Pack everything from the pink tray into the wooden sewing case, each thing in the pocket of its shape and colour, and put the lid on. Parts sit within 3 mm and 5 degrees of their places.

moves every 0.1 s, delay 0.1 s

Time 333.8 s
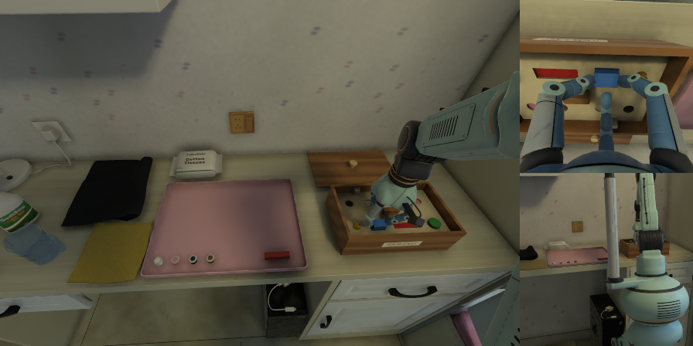C546 R583639340500600500410500543029t500473646i522514647m488507642e563524273 E497546

R500504500
hold
hold
hold
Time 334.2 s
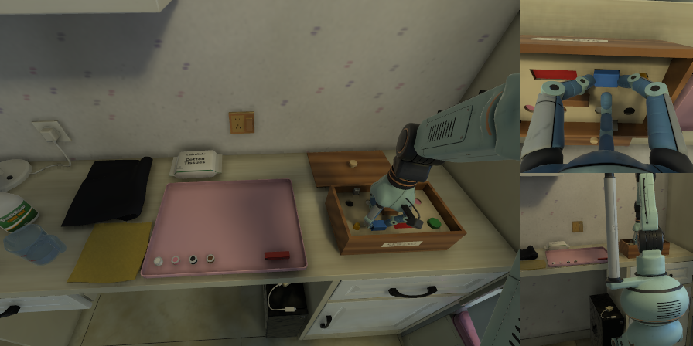C546 R583640340500600500410500543029t500473646i522514646m488507642e563524273 E497546

Rt500505499i496494498
Rt500501500i500500501
Rt500498500i502501500m498501500
Rt500496500i504502500m496502501
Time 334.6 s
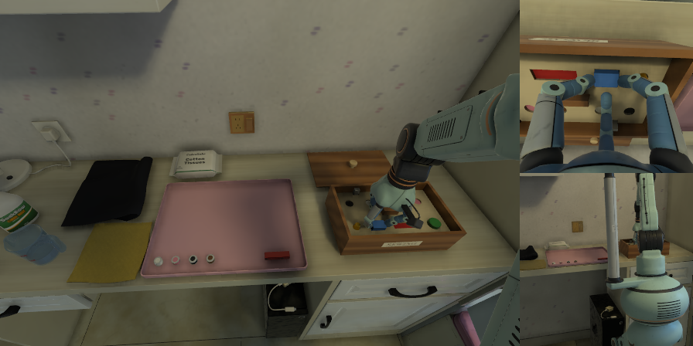C546 R583640340500600500410500543030t500472647i523515647m488507643e563524273 E497546

Rt500490499i509504499m486508502
Rt500490500m485509503
Rt500495500i506502500m486508503
Ri502500500m491505502
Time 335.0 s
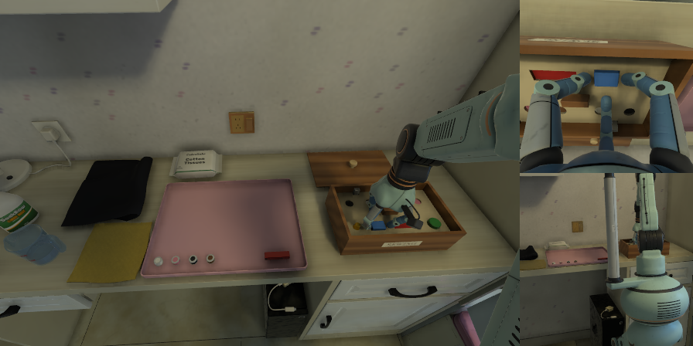C546 R583640339500600500410500543051t500463646i530519646m476514645e563524273 E497546

R499493500t500502500
R499481500t500501500
R491474498t500489500i510506500m488507500
R478474496t500486500i512507500m487508500
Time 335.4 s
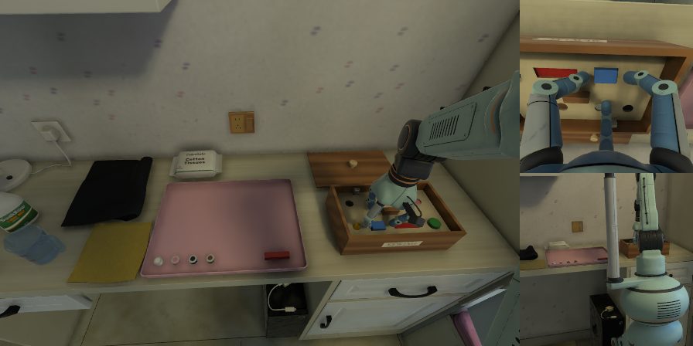C546 R582635339500600500410500543056t500463647i532518647m469517646e562522269 E497546

R464481494t500488500
R453491492
R448500490
R446505490499501500500
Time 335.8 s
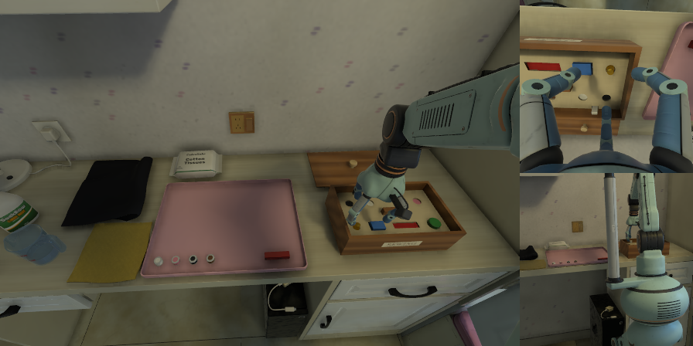C546 R565628336501600500410500543083t500450647i543525647m457525646e557519262 E497546

R447508490
R447510491500501501500
R447512491
R447514491500501501500
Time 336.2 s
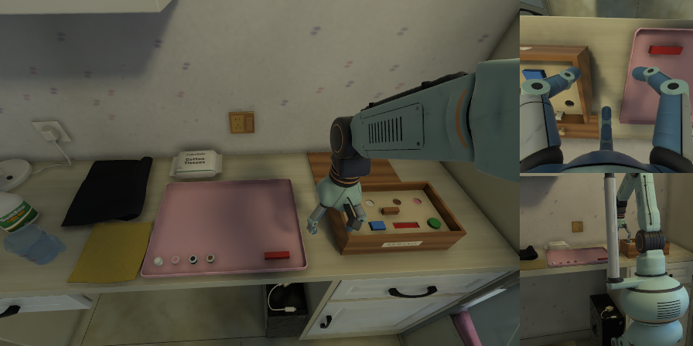C546 R541632332501600500410501544084t500450647i543525647m457525646e553519262 E497546

R448518491
R451522491
R462527493500501501500
R477532496
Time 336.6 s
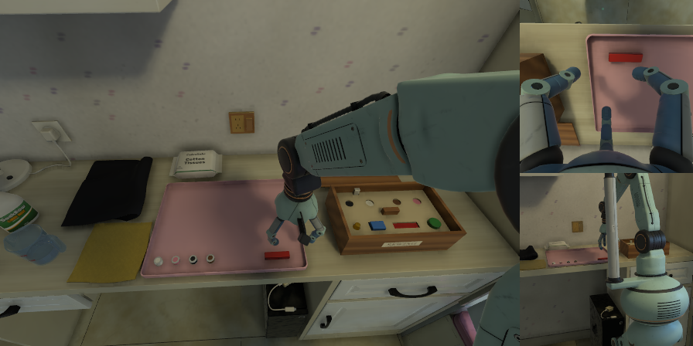C546 R519640328501600500411501545084t500450647i543525647m457525646e546522268 E497546

R490527498
R496515499
R499505500
hold
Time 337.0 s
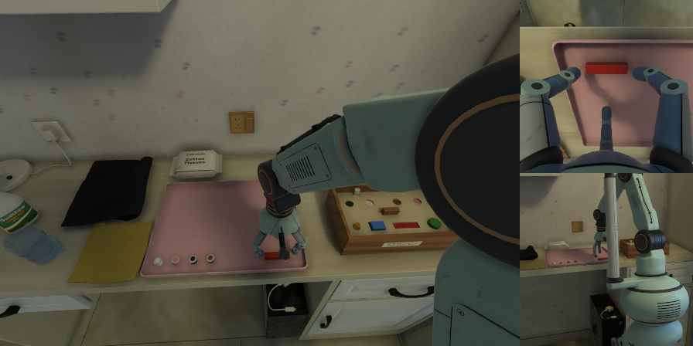C546 R515649327501600500411500546084t500450647i543525647m457525646e543525273 E497546

hold
hold
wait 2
R500506500
R500512501t500506500i495497500m505497500
